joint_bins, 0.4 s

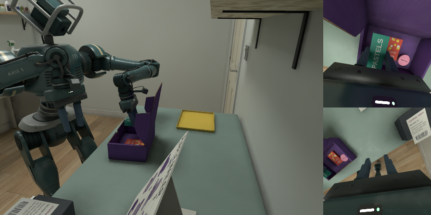R joints 90 46 -72 107 87 -102 55, 469 -198 223, 17 1 -98, 7 -100 1, 38. L joints 81 41 -88 122 67 -96 109, 409 152 91, 24 14 -96, 48 -88 -1, 41. Torso joints 374. Base. Camera 1054 -547 523, -54 76 -35, 81 59 2

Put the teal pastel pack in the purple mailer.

128 128 128 128 128 128 128 89 105 125 114 114 98 147 126 85 128 128 128 128
